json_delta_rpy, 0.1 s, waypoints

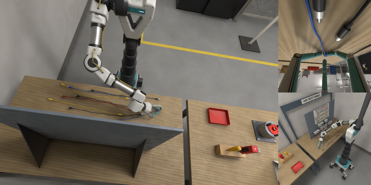R 459 287 817, -23 70 -68, -93 4 36, 24, tips 0 -18 199, 16 10 199, -16 10 199. Base. Camera 911 23 1964, -45 7 -89, -10 99 13

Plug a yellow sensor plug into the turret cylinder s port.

{"arm": {"position": {"x": -1.6, "y": -0.3, "z": -3.8}, "rotation": {"roll": -0.3, "pitch": 0.3, "yaw": 0.1}, "grip": 0.05, "thumb": {"thumb_x": 0.0, "thumb_y": 13.1, "thumb_z": -1.9}, "index": {"index_x": -17.1, "index_y": -10.9, "index_z": -6.9}, "middle": {"middle_x": 3.0, "middle_y": -2.0, "middle_z": 0.0}}, "base": {"forward": 0.3, "left": 0.5, "turn_left": 0.0}}
